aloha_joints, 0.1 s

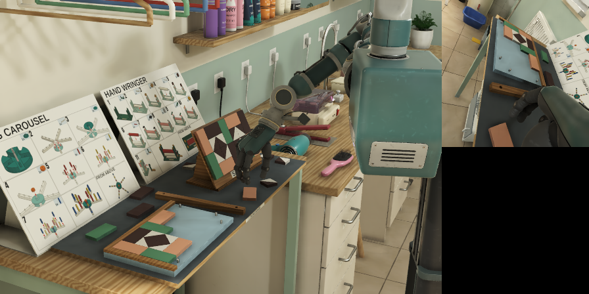R joints 54 105 -90 125 110 -24 -49, 320 -323 955, 2 2 -100, 70 71 3, 47, tips 15 16 124, 24 78 125, 7 78 125, -10 41 66, -21 39 59. Torso joints 787. Base. Camera 245 1249 1609, 10 -93 -34, -99 -11 1
[0.950, 1.835, -1.575, 2.184, 1.919, -0.417, -0.849, 0.49, 0.015, 0.016, 0.124, 0.024, 0.078, 0.125, 0.007, 0.078, 0.125, -0.010, 0.041, 0.066, -0.021, 0.039, 0.059, 0.787, 0.000, 0.000, 0.000]

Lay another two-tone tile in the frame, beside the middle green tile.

[1.033, 1.939, -1.684, 2.104, 2.164, -0.461, -1.135, 0.49, 0.015, 0.016, 0.124, 0.023, 0.078, 0.125, 0.007, 0.078, 0.125, -0.010, 0.040, 0.066, -0.021, 0.039, 0.059, 0.787, 0.000, 0.000, 0.000]
